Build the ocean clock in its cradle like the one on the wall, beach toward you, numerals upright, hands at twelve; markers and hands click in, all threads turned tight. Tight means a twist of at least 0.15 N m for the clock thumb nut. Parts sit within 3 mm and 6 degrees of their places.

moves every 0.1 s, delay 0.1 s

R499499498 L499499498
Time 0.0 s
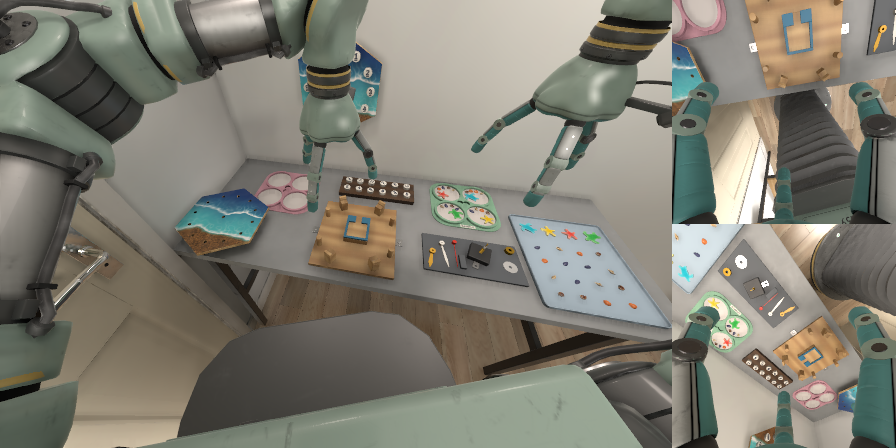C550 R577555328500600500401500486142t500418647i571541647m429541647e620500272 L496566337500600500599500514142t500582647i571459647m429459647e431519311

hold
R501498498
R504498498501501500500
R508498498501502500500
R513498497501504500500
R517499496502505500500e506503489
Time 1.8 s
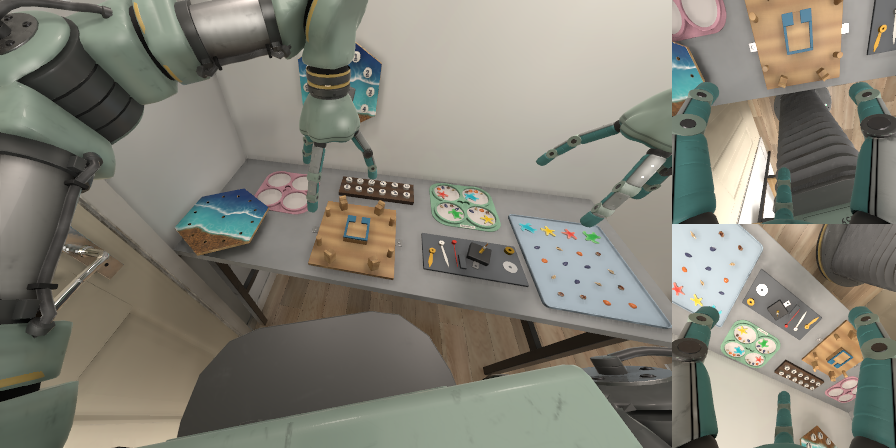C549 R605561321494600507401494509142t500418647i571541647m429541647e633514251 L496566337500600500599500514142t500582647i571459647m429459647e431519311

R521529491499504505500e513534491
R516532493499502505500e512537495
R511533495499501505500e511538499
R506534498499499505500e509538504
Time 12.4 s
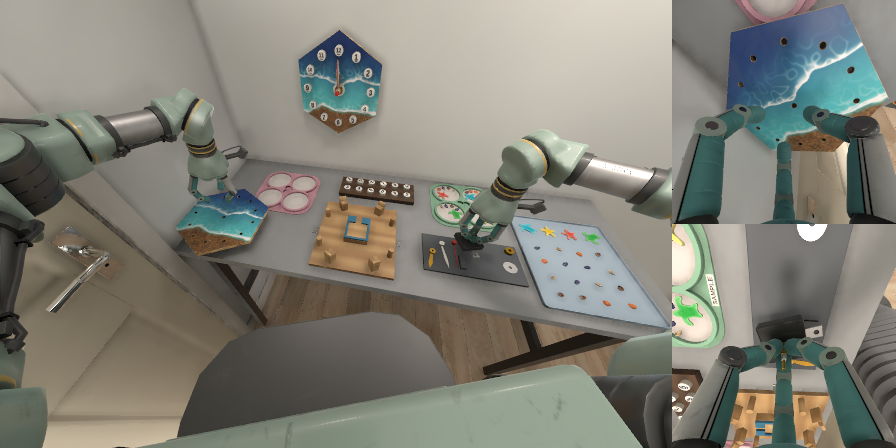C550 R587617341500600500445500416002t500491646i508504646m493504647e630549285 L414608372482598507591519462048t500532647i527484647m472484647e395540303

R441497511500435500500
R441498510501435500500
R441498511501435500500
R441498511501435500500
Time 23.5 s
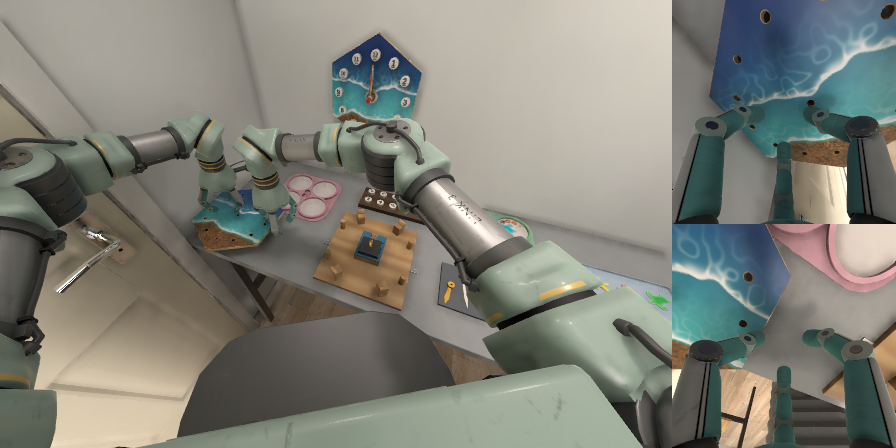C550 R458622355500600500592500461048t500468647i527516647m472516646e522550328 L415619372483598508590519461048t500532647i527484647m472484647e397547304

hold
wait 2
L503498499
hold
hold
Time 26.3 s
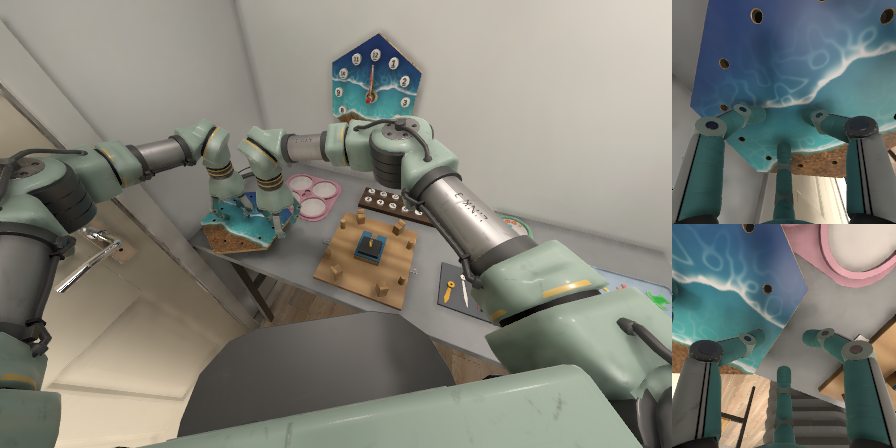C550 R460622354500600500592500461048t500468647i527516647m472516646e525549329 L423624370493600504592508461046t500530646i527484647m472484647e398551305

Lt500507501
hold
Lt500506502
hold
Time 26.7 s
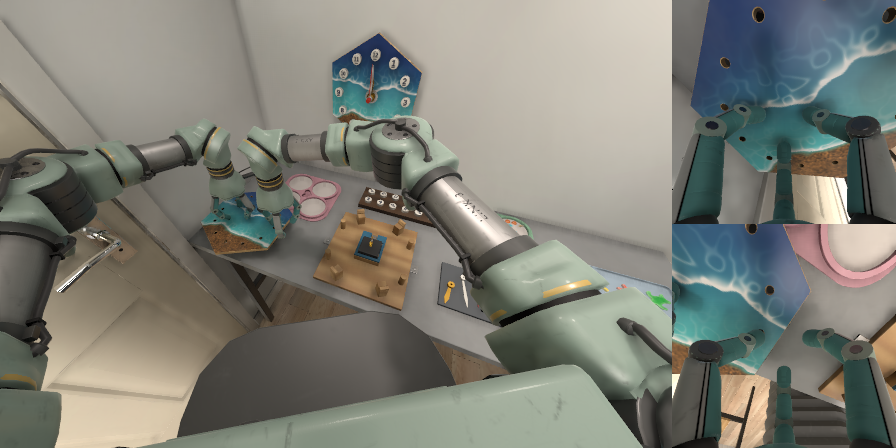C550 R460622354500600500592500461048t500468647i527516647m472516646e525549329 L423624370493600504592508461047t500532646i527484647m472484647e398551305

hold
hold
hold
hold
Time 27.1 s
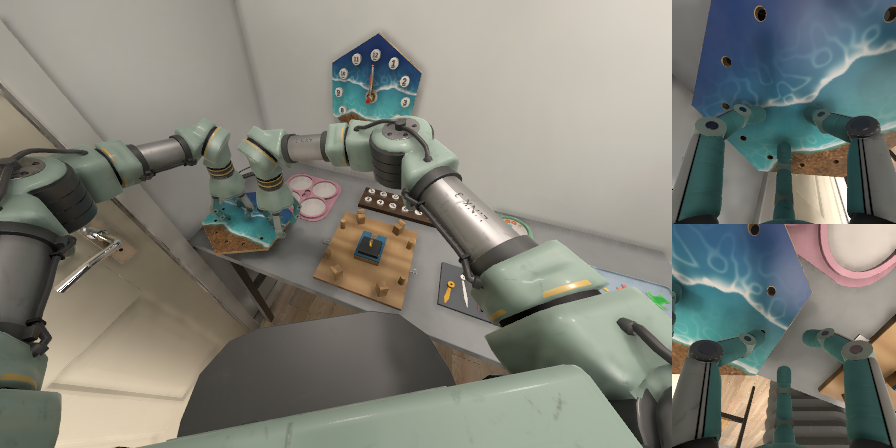C550 R460622354500600500592500461048t500468647i527516647m472516646e525549329 L423624370493600504592508461048t500533647i527484647m472484647e398551305

L501501498
Lt500504501
hold
Lt500503501
hold
Lt500502501
hold
Lt500501501
Lt500501500
hold
Lt500501500
hold
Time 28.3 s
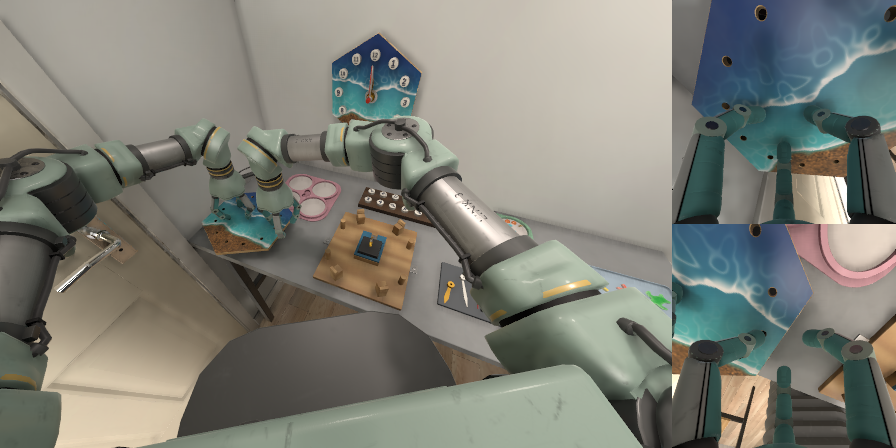C550 R460622354500600500592500461048t500468647i527516647m472516646e525549329 L423624369493600504592508461048t500533647i527484647m472484647e398551305

hold
R500498499 L498495500t500501501
R500498499500501500500 L493490502501500502500
R498499499 L481490508501500504500
R497499499500502500500 L469492514502501506500t500499500
R496499498 L460496518503501506500t500498499
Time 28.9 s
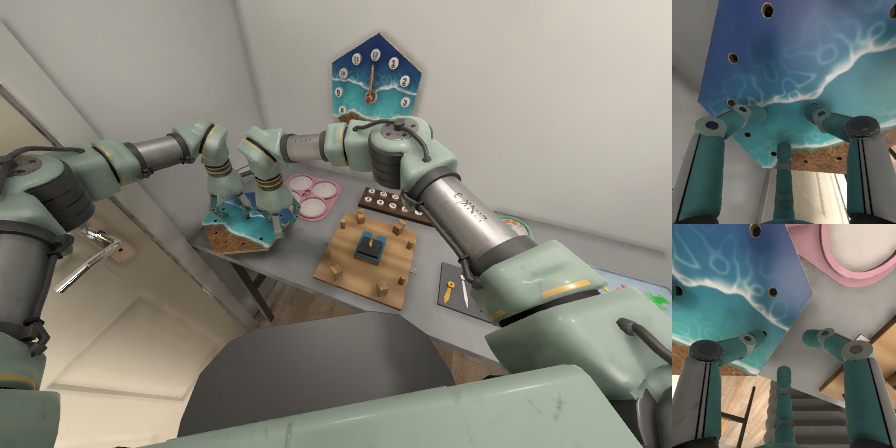C550 R460622354500600500592500461048t500468647i527516647m472516646e525549328 L421623370492600504592509461049t500534648i527484647m472484647e398550304

R496499498500502500500 L457498519503502507500
R497499498 L462499517503502506500
L470500512
L482499507501501503500
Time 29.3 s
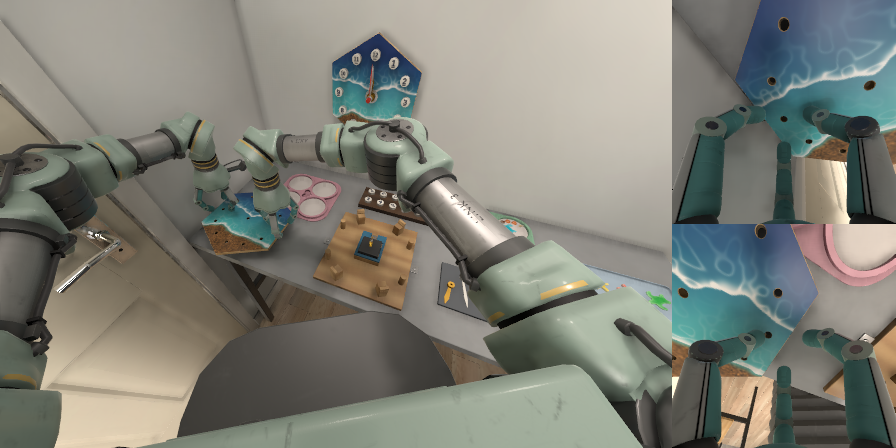C550 R458622354500600500591500459048t500468647i527516647m472516646e523550328 L410622376486599506590515460048t500532647i527484647m472484647e399550305

R501498499
hold
hold
hold
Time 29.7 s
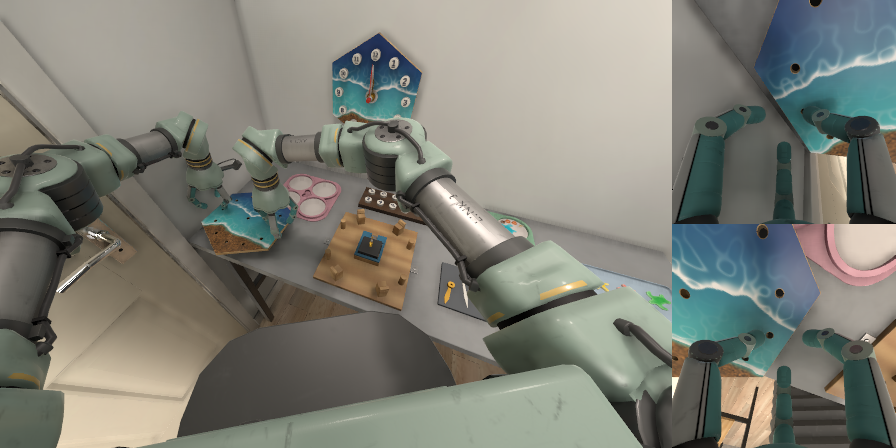C550 R458622354500600500591500459048t500468647i527516647m472516646e522550328 L403622379483598508589519459047t500532647i527484647m472484647e400550306

Lt500492501
Lt500493501
Lt500486496
Lt500482492
Lt500483492
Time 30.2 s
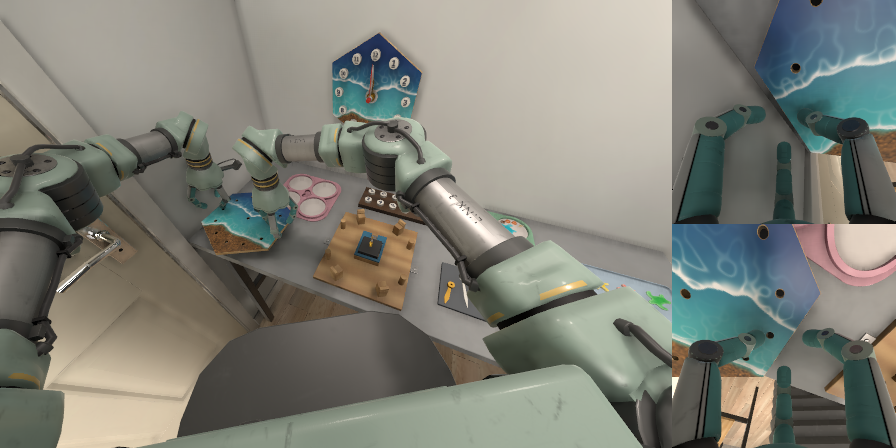C550 R458622354500600500591500459048t500468647i527516647m472516646e522549328 L403622379483598508589519459042t500524647i527484647m472484647e400550306

Lt500484490
Lt500485489
Lt500487490
Lt500489492
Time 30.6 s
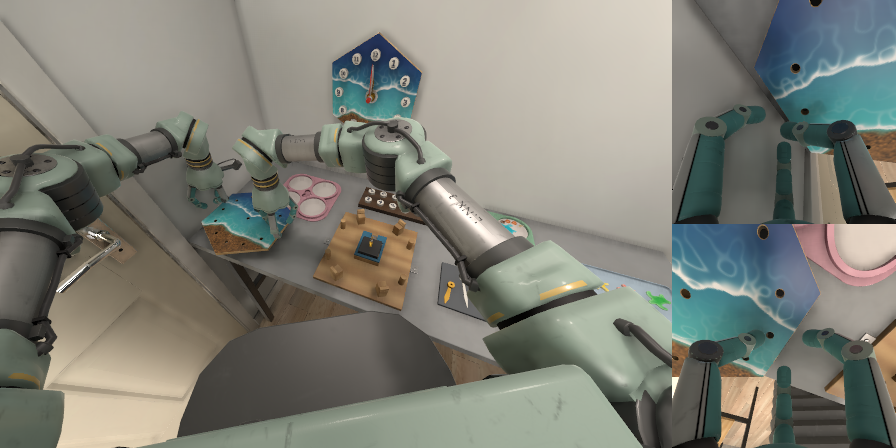C550 R458622354500600500591500459048t500468647i527516647m472516646e522549328 L403622379483598508589519459029t500504636i527484647m472484647e400550306

Lt500491493
Lt500491494
Lt500490489
Lt500490490
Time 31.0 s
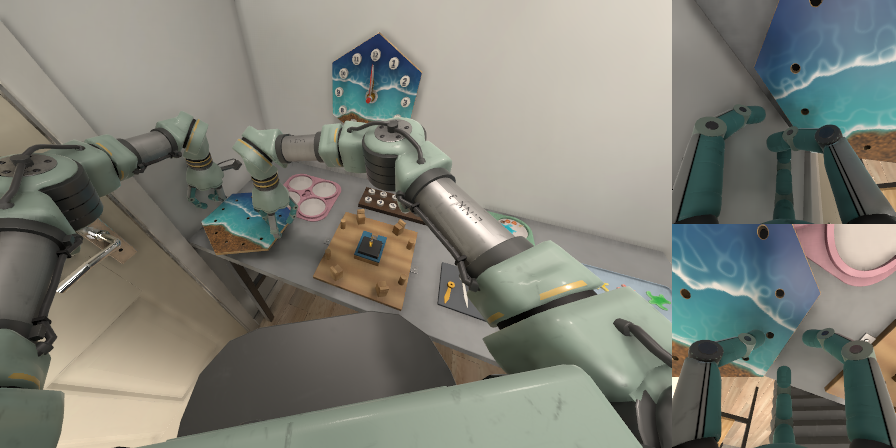C550 R458622354500600500591500459048t500468647i527516647m472516646e522549328 L403622379483598508589519459033t500489626i527484647m472484647e400550306

Lt500490490
Rt500505502 Lt500492490
Rt500510499
Rt500518493
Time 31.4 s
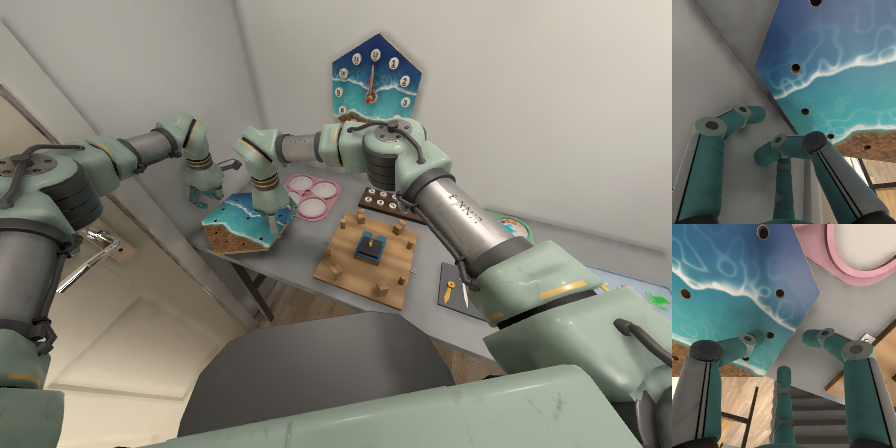C550 R458622354500600500591500459047t500469647i527516647m472516646e522549328 L403622379483598508589519459042t500476612i527484647m472484647e400550306

Rt500518492 Lt500499496
Rt500517491
Rt500516490 Lt500499497
Rt500514490 Lt500499497
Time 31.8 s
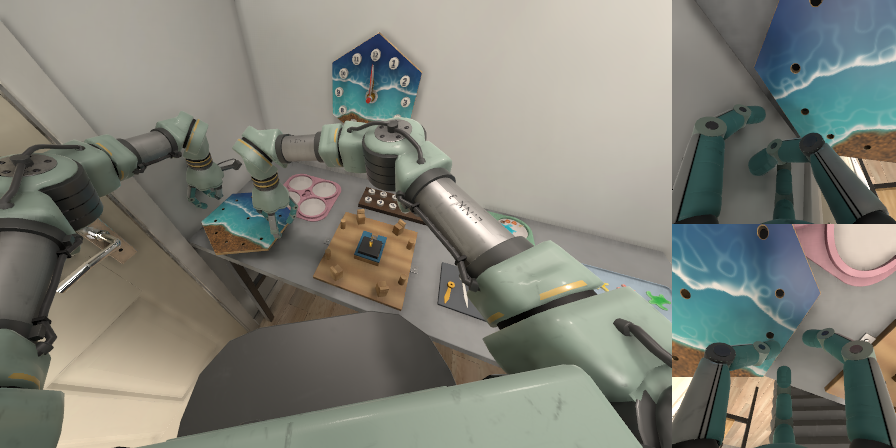C550 R458622354500600500591500459033t500490640i527516647m472516646e522549328 L403622379483598508589519459044t500474606i527484647m472484647e400550306

Rt500512491 Lt500499497
Rt500510493 Lt500500497
Rt500509494 Lt500500497
Rt500509492 Lt500500497
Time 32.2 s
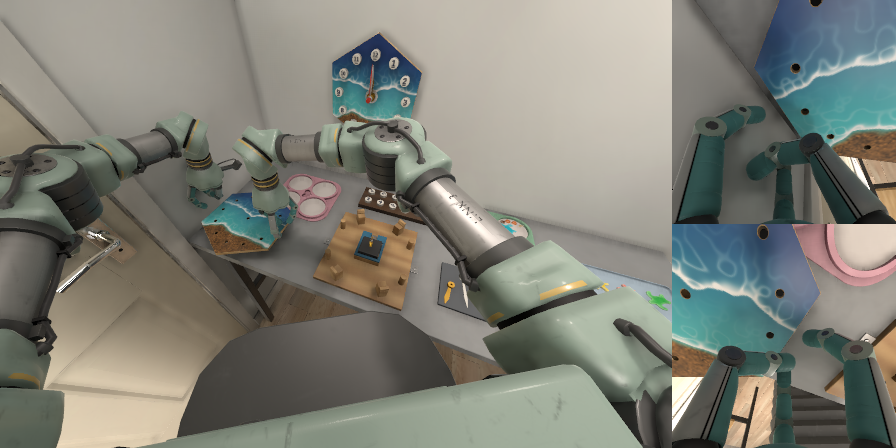C550 R458622354500600500591500459030t500506628i527516647m472516646e522549328 L403622379483598508589519459045t500473603i527484647m472484647e400550306

Rt500510489 Lt500499499
Rt500510490
Rt500509490 Lt500499501
R501500498t500508490 L501499498t500500502
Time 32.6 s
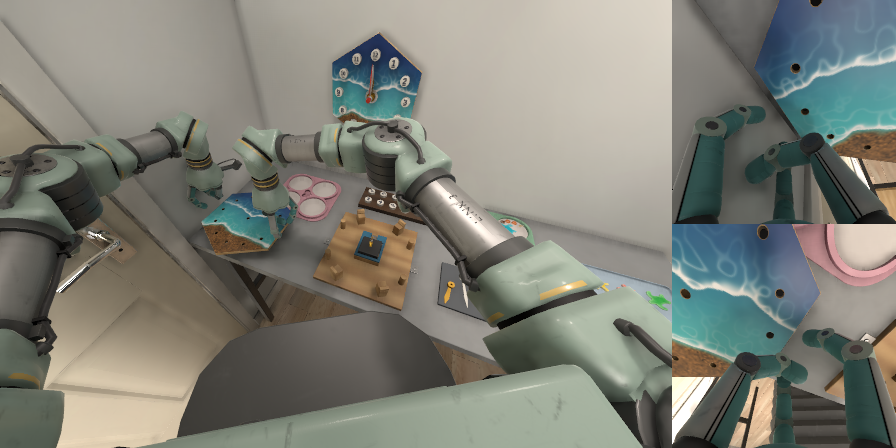C550 R458622354500600500591500459038t500518617i527516647m472516646e522549328 L403622379483598508589519459045t500472601i527484647m472484647e400550306

R501506498 L501506498
R501513498t500503494 L501513498501499500500t500500501
R502521499t500501496 L501521498
R502525499t500501497 L502525498
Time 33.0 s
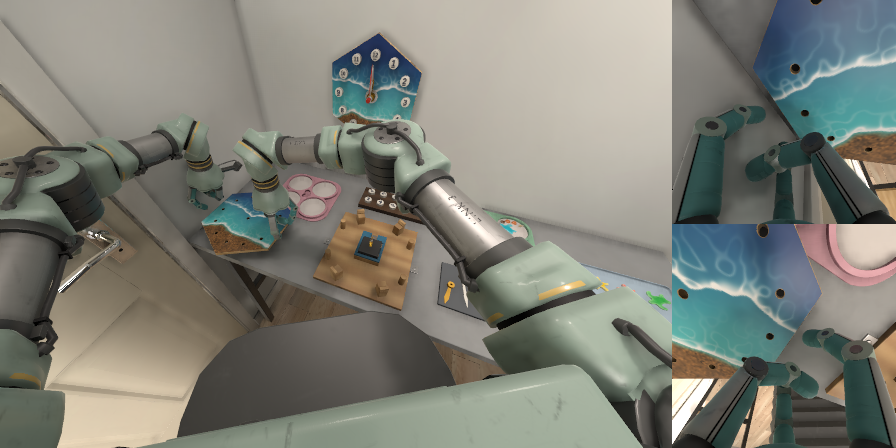C550 R458623354500600500591500459043t500526608i527516647m472516646e522551328 L403623379483598508589519459045t500472602i527484647m472484647e400552306

R501523500t500501497 L502523497
R500518500t500501497 L504518497
R497510501t500501497 L506510496
R495505501t500500497 L508505495
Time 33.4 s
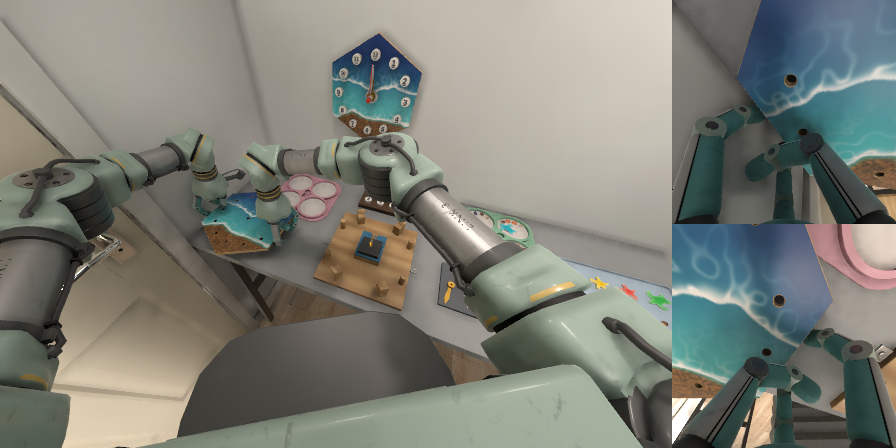C550 R458631354500600500591500459044t500527604i527516647m472516646e521556327 L404631379483598508590519460045t500472602i527484647m472484647e401556306

R493501502t500500497 L509500495
R494498502 L508498495
R496496501t500501500 L506496496
R499494500 L503493497
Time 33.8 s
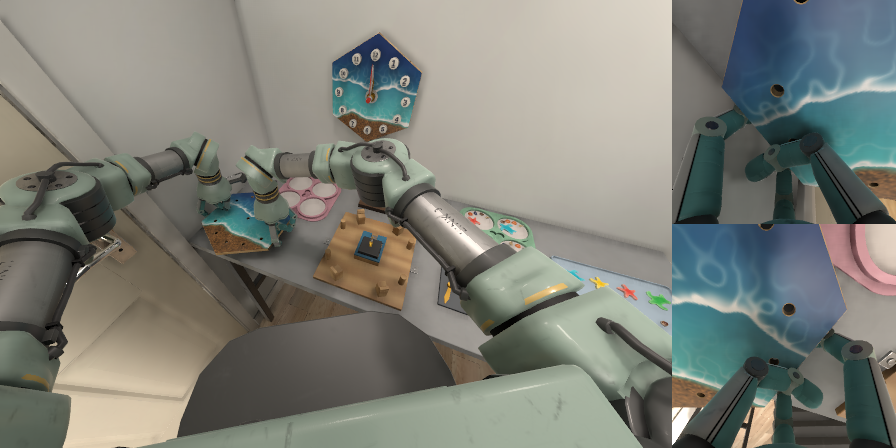C550 R455633355500600500591500459045t500527599i527516647m472516646e518557326 L406633378483598508590519460045t500472602i527484647m472484647e400557306

R500487499t500501502 L503487498i501500500
R501478499t500500502i501499499m500497501 L503478498i501502499m500501500
R503463498i501498499m500496501 L505463497i501503499m500502500
R508451496i501496498m501494500 L510451495i501505498m500504499
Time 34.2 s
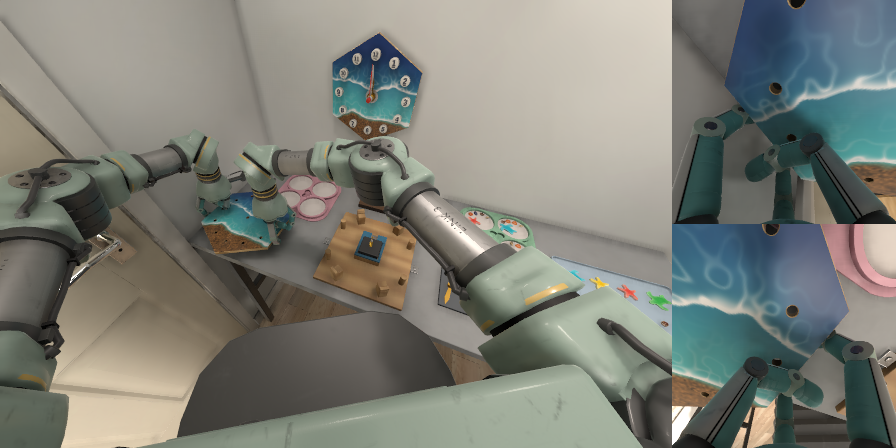C550 R455631355500600500591500459047t500528601i528517647m472518647e518556326 L406631377483598508590519460047t500471602i528482647m472483647e400555305

R526447492500499500500m501493499 L527447490i500506498m501505499
R546452487i500495499m502492498 L547453484500499500500i500507499m501507499
R565467482500499500500 L566467479e513480506
R576480479 L578481476e520489510
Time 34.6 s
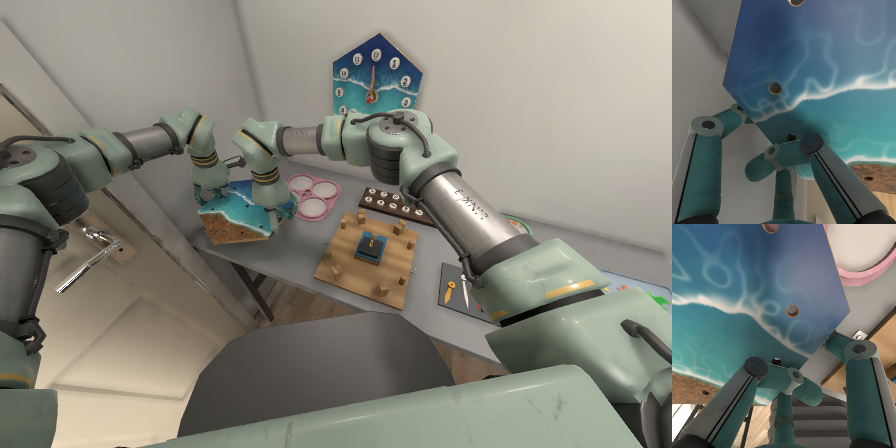C550 R461617354500600500591500460045t500528602i528516645m472516647e527545329 L412617376483598509590519461046t500472602i529484646m473484647e399545304

R580491478 L583491474e526496514
R581495477500499500500e582497502 L584495474499499500500e533498516
R581497476 L584497473e537501517
R581497476 L584498473
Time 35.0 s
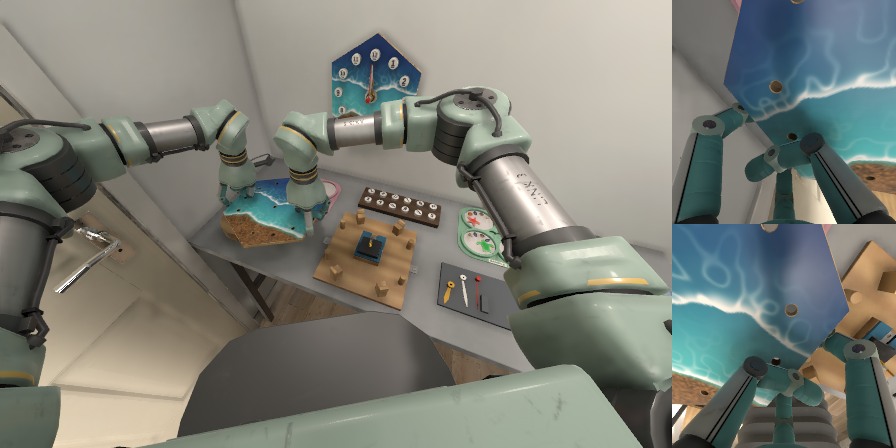C550 R481613348500600500592500460044t500528602i528515645m473515647e552540332 L431613370482598509590519461045t500471602i529485646m473485647e404542307

R581498476 L585498473
R581497476 L585498473
R581498476 L585498472500500500500
R580498476500499500500 L584498473500499500500
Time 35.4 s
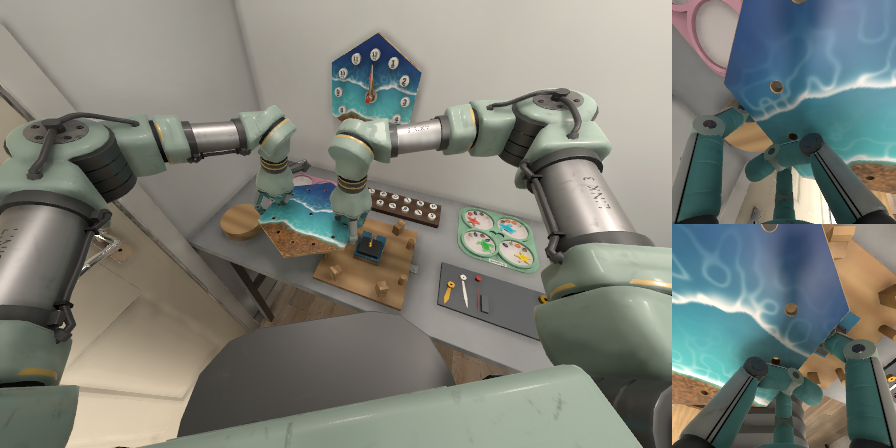C550 R510612340499600500592501461044t500528602i528515645m473515646e578539327 L460613361482598508590519462045t500472602i529485646m473485647e416542312

R577499477 L581499474
R571499478 L575500475
R558503482499499499500 L562503479
R543506486 L547507483
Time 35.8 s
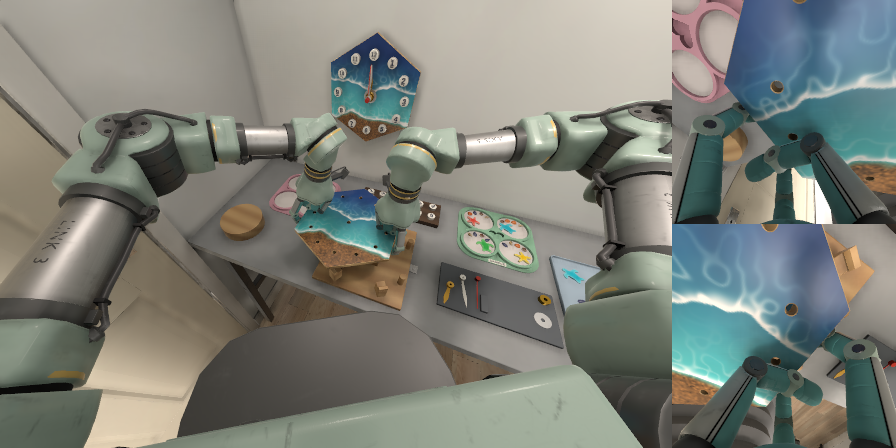C550 R534613333499600500592501462044t500528602i528515645m473515646e601540316 L484613354482598508591520463045t500471602i529485646m473485647e433542316

R527511491 L531511488
R515513495 L518514492e517516501
R506510497 L510511495
hold
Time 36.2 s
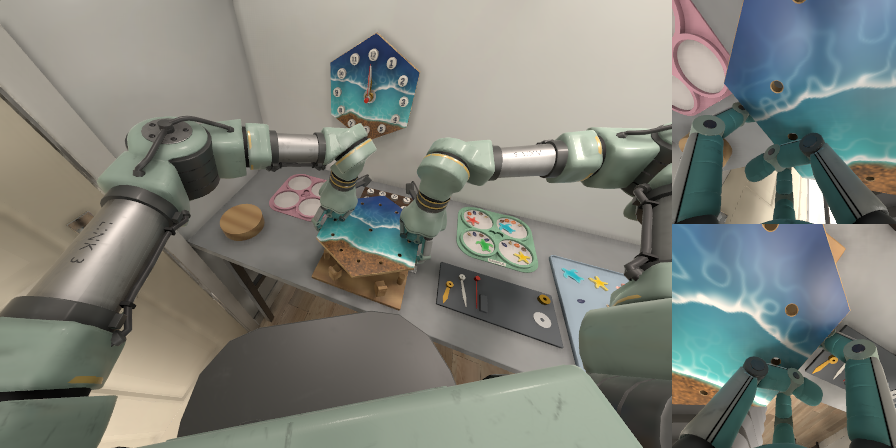C550 R546616330499600499593500462044t500528602i528515645m473515646e611542309 L495616350482598507591520463045t500471602i529485646m473485647e443545317

hold
hold
L502498496
hold
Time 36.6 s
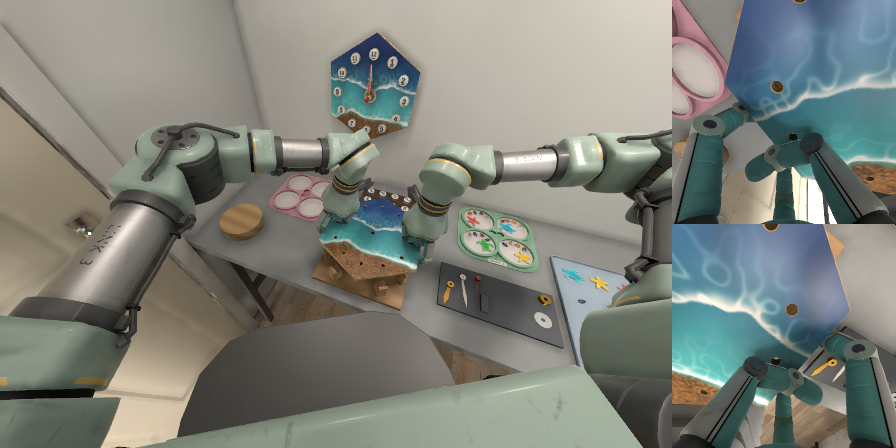C550 R547617329500600499593500462044t500528602i528515645m473515646e612542308 L497618350482598508591520463045t500472602i529485646m473485647e444546317

R497500499 L501500496
R496504499 L500504496
R495508499 L499508495500499500500
R496511499501499500500 L499511495
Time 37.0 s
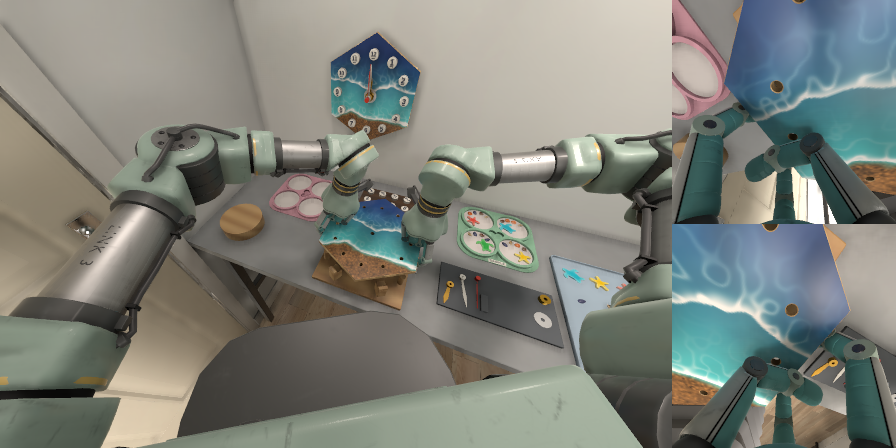C550 R547618329500600499593500462044t500528602i528515645m473515646e612543308 L496619350482598507591519463045t500471602i529485646m473485647e444547317

R497510500 L500510496
hold
hold
hold
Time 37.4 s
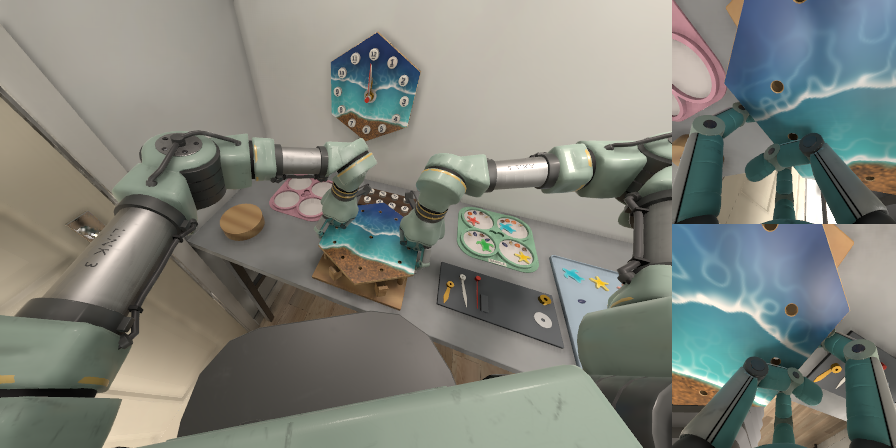C550 R546622329500600500593500463044t500528602i528515645m473515646e611545309 L496622349482598507591520464045t500472602i529485646m473485647e443549317

hold
R497501499 L502502498
R497504500500501500500 L502505498500501499500
R497507500 L502508498
R497509500 L502509498
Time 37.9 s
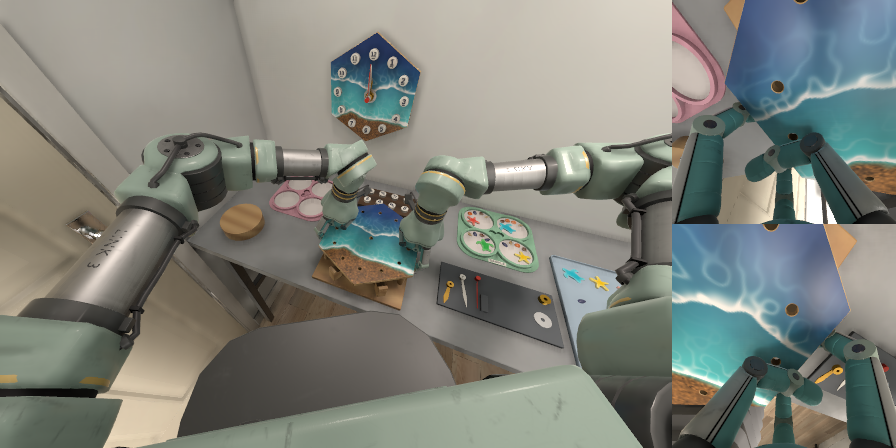C550 R546623329500600499593500463044t500528602i528515645m473515646e611546309 L496623350482598507591519464045t500472602i529485646m473485647e443550317

R497509499 L501510498
R497510499 L502510497
R497510499 L502511497
R497510500 L502511497
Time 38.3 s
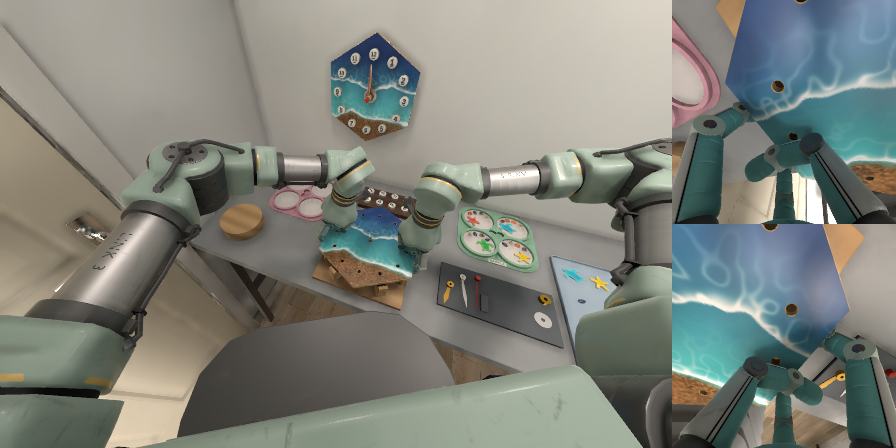C550 R546627329500600499593500462044t500528602i528515645m473515646e611548309 L496627350482598507591519464045t500471602i529486646m473485647e443552317

R497507500
hold
hold
hold
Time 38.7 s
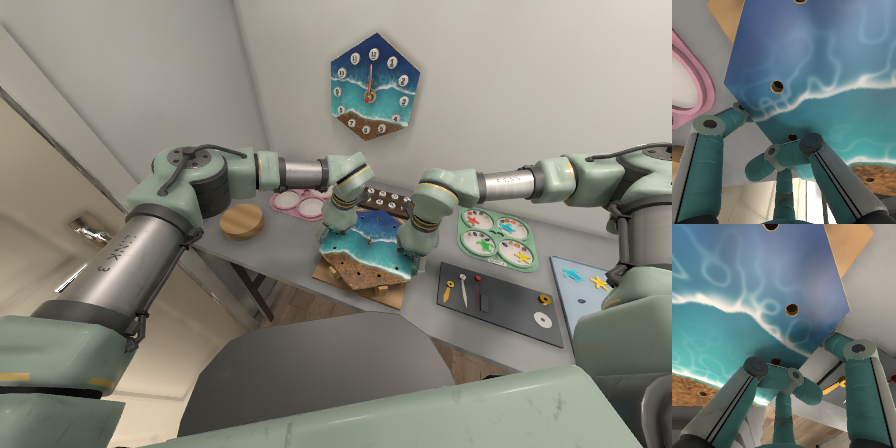C550 R546630329500600499593500462044t500528602i528515646m473515646e610549310 L496629350482598507591519464045t500472602i529486646m473485647e444554317

hold
R500498499 L499501498
R502498498 L497501499
R506498497 L493500501
R508496495 L490497502i498497501m499497500
R508489495i499505502m499507501 L490490502i497492501m499493500
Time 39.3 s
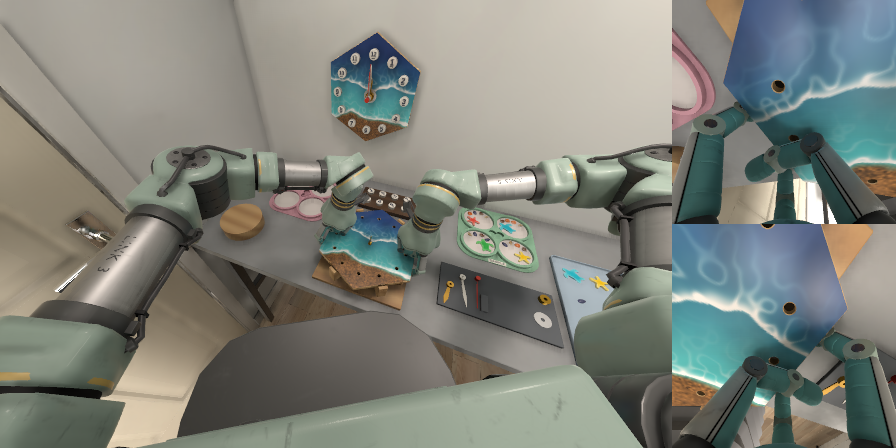C550 R547630329499600499593500462043t500528602i528514645m473513646e611550309 L496630350483598507591519463044t500471602i529487646m473487646e443555317

R506480496i499505502m498510501 L492480501i498494501m499495501
R503468497i500503501m498506501e504481495 L496469500i500499500m500499500
R501462499m499500500 L496462499i501502500
R499467505500501500500 L491467498i501502500
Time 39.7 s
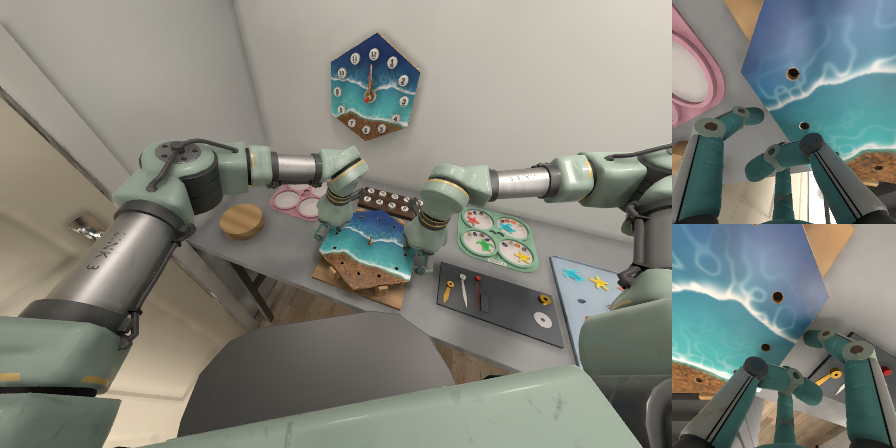C550 R549625328499600500593500462047t500528602i528517647m472518647e614547307 L493625351483598508591519463046t500471602i527482647m472483647e441551317

R498478512500504500500 L482476497m500501500e485486499
R495486526500510500500 L466482495e469490497
R493489539500517499500 L450482494e454491494
R491487555500525499500 L433479493
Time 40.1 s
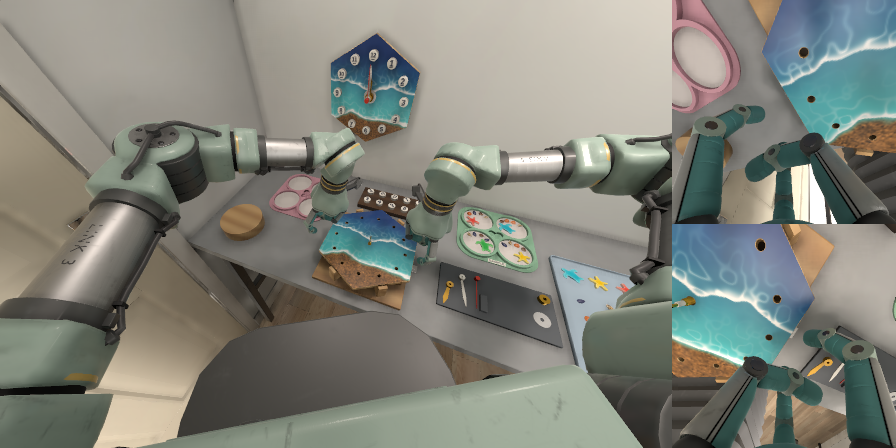C550 R549618330499600500592501460046t500528602i528516647m472517647e613542307 L490618351483598508591519463046t500472602i528484647m472484646e436545317

R489485566500530499500 L421476491
R488483573500534500500 L414474489
R488483574501535500500 L412473489
R490484569501532500500 L418475489
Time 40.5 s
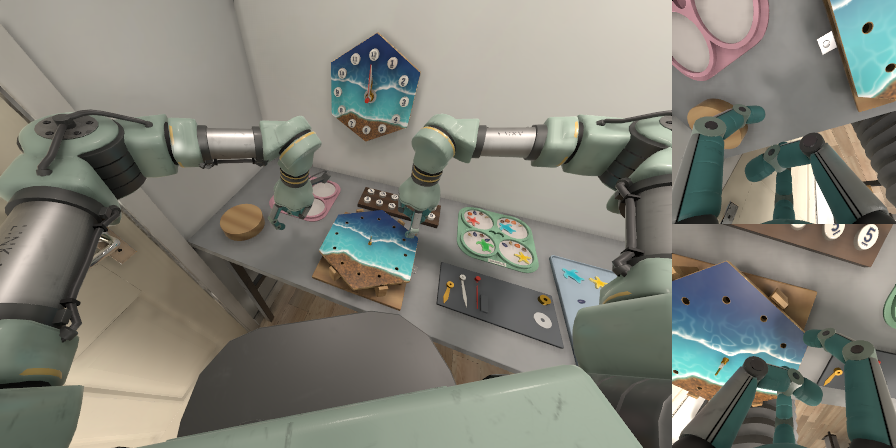C550 R546613351500600499575499434046t500528602i528516647m472517647e605541314 L466610349483598508591519463046t500471602i528484647m472484647e415540312

R492486560501528500500 L428477490
R494489545501521500500 L444482492
R495492531501514500500 L460487494
R497495518501508500500 L477492496
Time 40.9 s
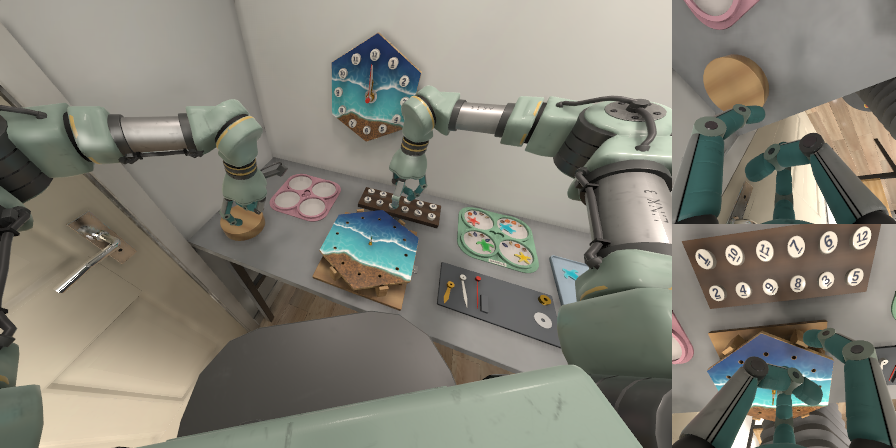C550 R544609371500600499550499414046t500528602i528516647m472517647e594540321 L443603346483598508591519463046t500472602i528484647m472484647e396534301

R499497508
L497497498500500501500
hold
L500499499
